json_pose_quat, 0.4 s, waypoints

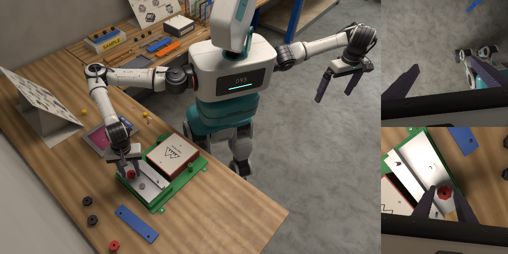R 258 -500 87, 0 0 -100, -17 -99 0, 46. L 279 349 289, 0 0 -100, 0 -100 0, 128. Base. Camera 888 -417 1026, -64 18 -75, 29 96 -2
{"right": {"position": [0.258, -0.500, 0.087], "rotation": [0.000, 0.996, -0.084, 0.001], "gripper": 0.046}, "left": {"position": [0.279, 0.349, 0.289], "rotation": [0.000, 1.000, 0.000, 0.000], "gripper": 0.128}, "base": [0.000, 0.000, 0.000]}

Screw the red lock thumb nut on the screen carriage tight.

{"right": {"rotation": [-0.001, 1.000, -0.008, 0.001], "gripper": 0.000}}
